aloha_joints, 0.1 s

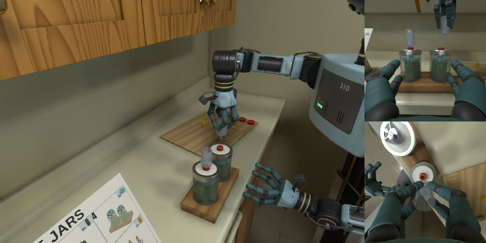R joints 93 25 -80 97 -86 102 -47, 448 -55 248, -1 -1 -100, 49 -87 1, 6, tips 20 -11 129, 19 12 130, -19 13 130, -19 -15 131. L joints -39 26 -25 122 15 25 78, 360 78 115, 86 -48 17, -49 -87 0, 96, tips 19 57 131, 19 -56 131, -19 -56 131, -19 56 131. Torso joints 815. Base. Camera 576 637 622, 1 -89 -46, -100 0 -3
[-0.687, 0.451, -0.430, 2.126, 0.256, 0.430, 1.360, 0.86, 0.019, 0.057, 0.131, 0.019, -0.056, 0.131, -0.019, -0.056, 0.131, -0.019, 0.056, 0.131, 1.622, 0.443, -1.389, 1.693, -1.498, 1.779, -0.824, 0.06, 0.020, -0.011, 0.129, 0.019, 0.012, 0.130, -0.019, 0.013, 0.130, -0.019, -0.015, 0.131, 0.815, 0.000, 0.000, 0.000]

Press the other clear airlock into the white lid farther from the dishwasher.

[-0.686, 0.452, -0.430, 2.126, 0.256, 0.430, 1.361, 0.86, 0.019, 0.057, 0.131, 0.019, -0.056, 0.131, -0.019, -0.057, 0.131, -0.019, 0.057, 0.131, 1.603, 0.416, -1.405, 1.678, -1.525, 1.748, -0.817, 0.00, 0.018, 0.001, 0.124, 0.019, -0.008, 0.120, -0.019, -0.008, 0.119, -0.019, 0.008, 0.120, 0.815, 0.000, 0.000, 0.000]
